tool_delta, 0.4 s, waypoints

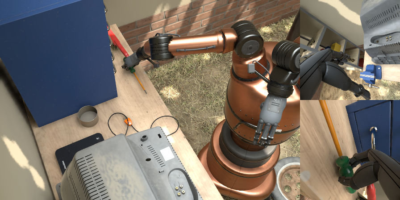R -118 1365 1154, -19 91 38, -90 -1 -44, 23, tips 13 20 104, 20 54 105, 5 57 105, -9 35 49. L 299 835 483, 0 100 0, 33 0 94, 81, tips 13 10 103, 18 -89 104, 3 -89 105, -11 -90 102. Camera 1384, -1 82 57, 100 1 0

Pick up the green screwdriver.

R527503464510500521486t502515496i499492497m500493498r500501498 L499499500
